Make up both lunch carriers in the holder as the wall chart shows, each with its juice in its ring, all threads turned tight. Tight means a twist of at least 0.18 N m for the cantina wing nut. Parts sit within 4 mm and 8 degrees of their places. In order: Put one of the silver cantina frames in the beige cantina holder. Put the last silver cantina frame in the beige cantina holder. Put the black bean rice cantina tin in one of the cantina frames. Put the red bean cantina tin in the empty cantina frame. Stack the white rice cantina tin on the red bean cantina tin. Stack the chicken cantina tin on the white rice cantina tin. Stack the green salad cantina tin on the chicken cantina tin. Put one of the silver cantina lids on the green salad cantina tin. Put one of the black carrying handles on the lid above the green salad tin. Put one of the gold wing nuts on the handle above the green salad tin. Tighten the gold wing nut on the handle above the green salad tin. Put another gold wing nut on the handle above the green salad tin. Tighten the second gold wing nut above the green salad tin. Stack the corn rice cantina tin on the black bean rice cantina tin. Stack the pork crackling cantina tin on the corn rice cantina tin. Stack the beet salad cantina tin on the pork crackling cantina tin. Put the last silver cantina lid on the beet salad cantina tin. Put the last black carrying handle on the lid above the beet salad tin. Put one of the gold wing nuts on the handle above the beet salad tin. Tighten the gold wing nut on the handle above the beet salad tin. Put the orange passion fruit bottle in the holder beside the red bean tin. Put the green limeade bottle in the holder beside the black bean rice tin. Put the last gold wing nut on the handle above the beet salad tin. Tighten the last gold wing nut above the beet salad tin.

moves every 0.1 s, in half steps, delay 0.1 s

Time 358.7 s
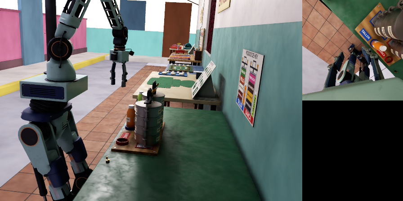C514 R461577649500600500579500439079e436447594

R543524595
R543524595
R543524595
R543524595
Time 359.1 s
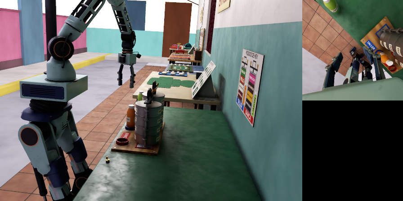C514 R470582669499600499579500439080e449458608

R544524593
R544522593
R544522593
R543524595
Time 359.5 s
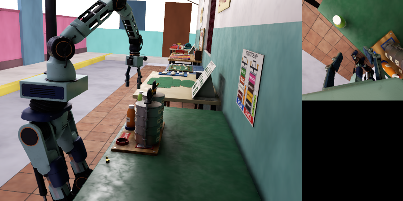C514 R480587690499600499579500439080e455473622

R542524592
R538520581
R531516567
R522510546502498499500
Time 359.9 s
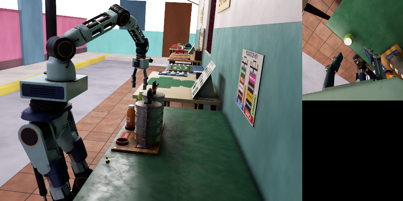C514 R488592708499600499579500439080e457491635

R513506530
R507502514
hold
hold
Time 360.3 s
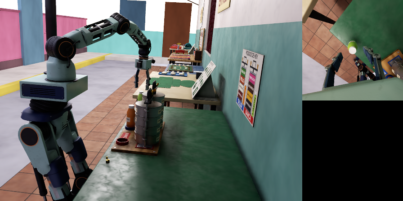C514 R490593714499600500580500440080e457495638

hold
R502500500
hold
hold
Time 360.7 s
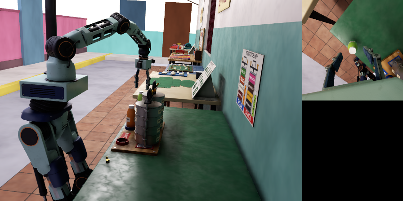C514 R491593714500600500580500440080e457495638

hold
R500522500
R498548500
R498568500
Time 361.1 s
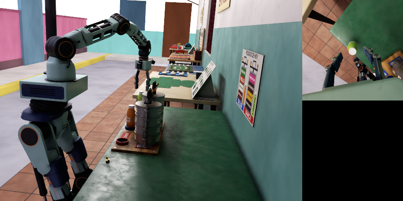C514 R491598714500600500580500440080e457497639

R500574500
R500570500e511542507
R500562500
R500546500
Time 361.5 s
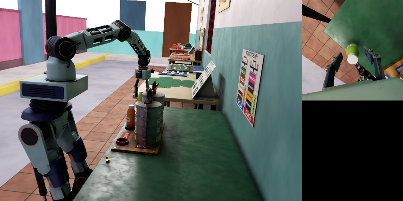C514 R491613714499600500580500440080e459507641

R500530500
R500514500
hold
hold
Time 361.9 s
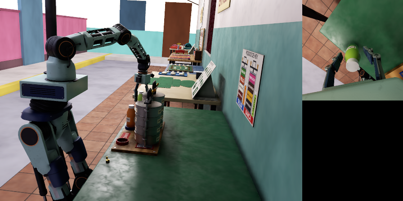C514 R491617714500600500580500440080e459509641

hold
R500500500500500500460
R500500500500500500460
R500500500500500500460
R500500500500500500460
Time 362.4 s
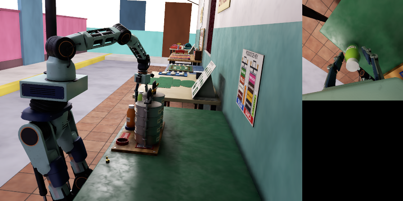C514 R491617714500600500580500440057e459509641

R500500500500500500460
R500500500500500500490
R500500500500500500490
R500500500500500500490
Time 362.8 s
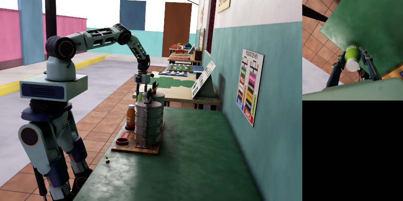C514 R491617714500600500580500440047e459509641

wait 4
R500474500
R499448498
R490436481
R476444461
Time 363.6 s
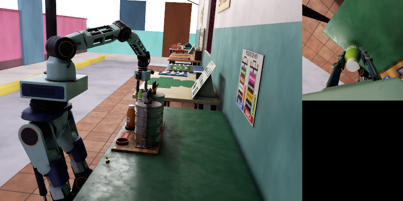C514 R490609712500600500580500440047e459501639

R462460435
R451478414
R449490404
R451490402
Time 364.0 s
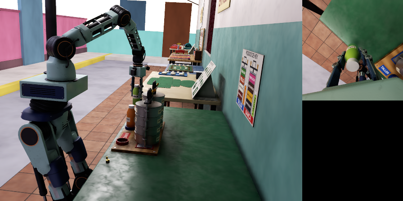C514 R480603695501600501580500440047e458481628

R452488400e489434444
R455488397e487440443
R461488398e482446446
R465490395e480448446
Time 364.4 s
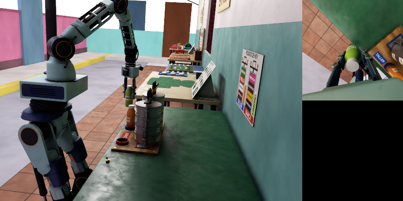C514 R469601670500600501580500440047e454467615

R469490396e480452446
R474488395
R478488394
R482490393
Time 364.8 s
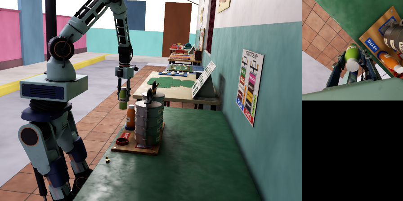C514 R464599647500600501580500440047e449456603

R487490390
R491490393
R495490392
R499492393
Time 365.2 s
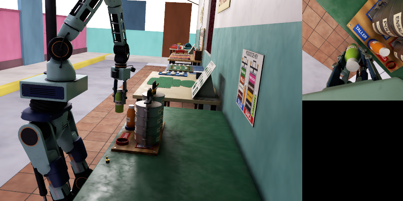C514 R462597623500600501580500440047e443449590

R503496392
R507502391
R511508392
R517514395
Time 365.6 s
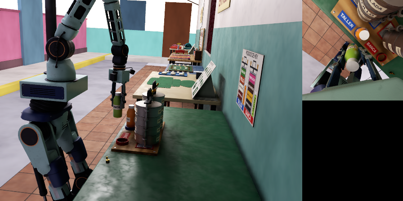C514 R464598602500600501580501440047e441447577

R519518395
R523518394
R527518395
R532518399500500498500
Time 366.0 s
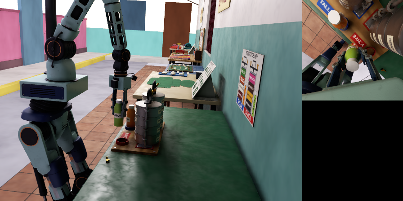C514 R468602579499600500580501440047e444450564

R530516410
R526512424
R518508449
R511504470
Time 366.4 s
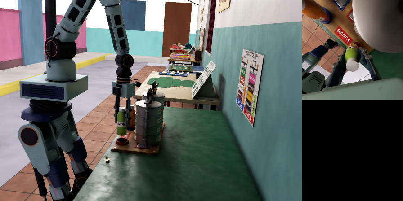C514 R474605562500600501580501440047e445453551

R505500487
hold
hold
hold
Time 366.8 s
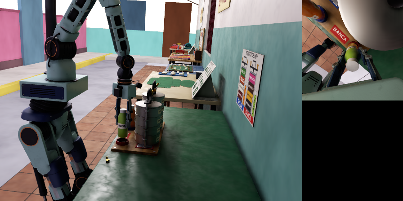C514 R474606560500600500580500440047e445454551

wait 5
R501506496
R499512494
R499516494
R499514496
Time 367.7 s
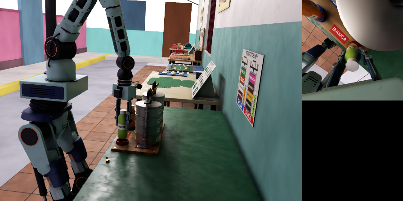C514 R474608559500600501580500440047e447455551

R500512498
R500512500
R500512500
R500510500
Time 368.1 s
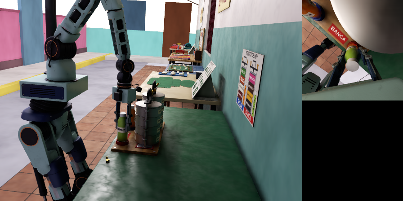C514 R474611559500600501580500440047e450457552

hold
hold
hold
hold
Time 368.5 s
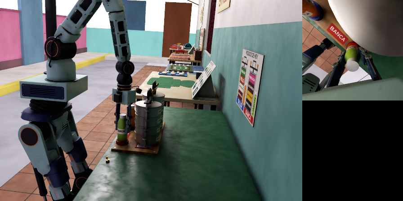C514 R474612559500600500580500440047e451458552

R500500500
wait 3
R500504500
R500508500
R500510500
R500508498
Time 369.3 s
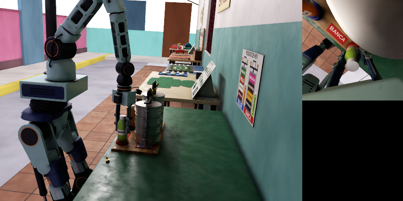C514 R474614559500600501580500440047e453459553

R500504500
hold
hold
hold
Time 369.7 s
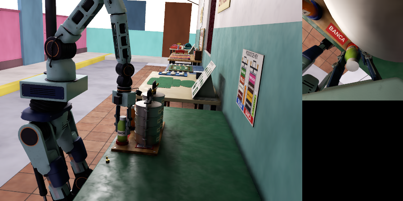C514 R474614559500600500580500440047e454459553

hold
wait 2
R498500500500500500520
hold
hold
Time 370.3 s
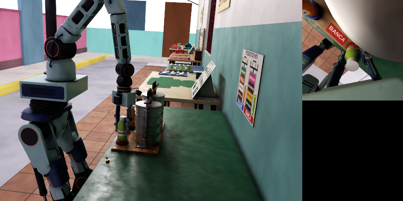C514 R474614559500600500580500440056e454459553

hold
hold
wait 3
R502478500e475486484
R502452500e447470473
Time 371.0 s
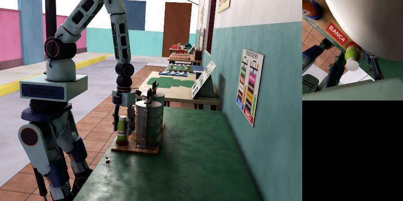C514 R474612559500600500580500440068e452458552

R500432498
R500422500
R500418500
R499420498
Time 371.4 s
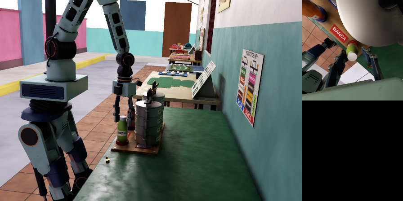C514 R475598559500600500580500440068e435449549

R496440489500492500500
R494464480500486500500
R492496465501478502500
R490520455501470502500
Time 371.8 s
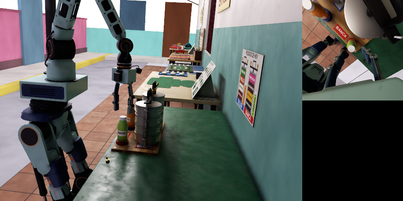C514 R474587556501600499584499446068e425445549

R488534448502466500500
R486536445500464498472
R486540445498464500500
R486544445498466500500
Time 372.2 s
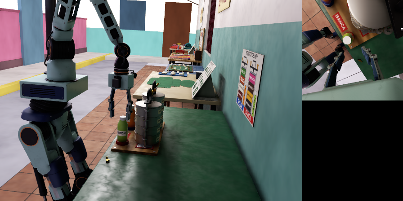C514 R470596543500600500596500473058e427450538

R488548446500466500500
R486550445500464500500
R486550445499464498500
R486550445499464498500
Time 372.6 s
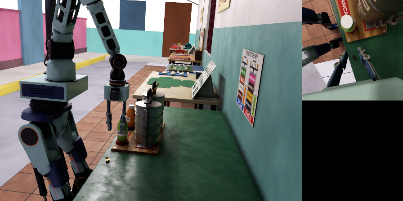C514 R468605532500600501600500496040e429458527

R486550447498466500500
R488548448498466500500
R488542454498470500500
R490532463498476500500
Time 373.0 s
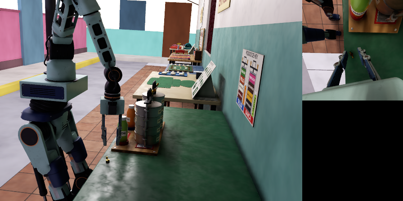C514 R465616521500600501598500522040e430467517

R494522474498484500500
R498514483500490500500
R500506492
hold
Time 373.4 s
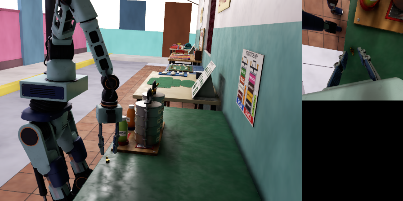C514 R464621516500600501594500533040e429471513

hold
hold
hold
hold
hold
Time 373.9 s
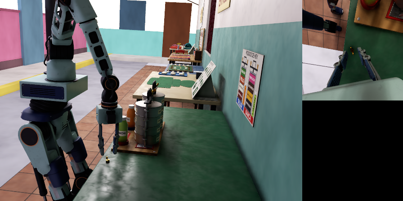C514 R464621516500600500594500533040e429471513

R499514498500496500500
R497528495500492500500
R499532496500492500500e515524487
R499528496500494500500
